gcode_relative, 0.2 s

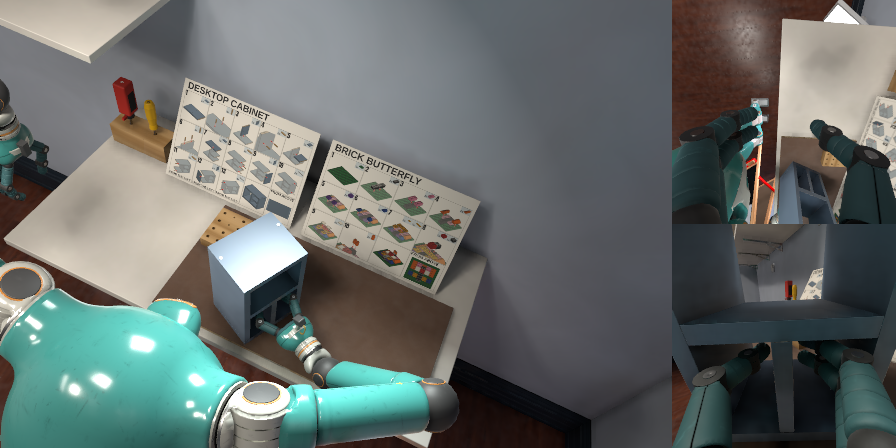R 363 -91 113, 45 89 0, 89 -45 1, 30, tips 0 -24 145, 12 23 146, -12 23 146. L 271 430 349, 0 1 -100, 100 0 0, 58, tips 0 38 145, 12 -37 147, -12 -37 147. Base. Camera -191 -340 1284, 58 13 -80, 39 -91 13

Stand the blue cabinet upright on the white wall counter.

T1 G91 G1 X7.1 Y16.0 Z0.1
T2 G91 G1 X0.0 Y0.0 Z0.0 A0.0 B0.0 C0.0 S57.2
